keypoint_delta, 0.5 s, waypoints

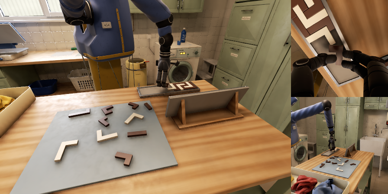R 106 370 763, 0 100 0, -31 0 -95, 12, tips 0 -19 158, 15 16 160, -15 16 160. Camera 430, -1 52 86, 100 1 0

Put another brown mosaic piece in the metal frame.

R534515535487499489516499511t500505497i500496498m500498499
